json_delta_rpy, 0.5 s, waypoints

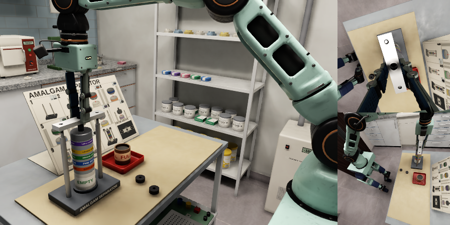R 601 209 263, 0 1 -100, 100 6 0, 29. Base. Camera 25 579 502, 57 -75 -33, -79 -61 4

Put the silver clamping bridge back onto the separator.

{"arm": {"position": {"x": 0.0, "y": 0.2, "z": -10.6}, "grip": 0.14}, "base": {"forward": -0.1, "left": -0.2, "turn_left": 0.0}}
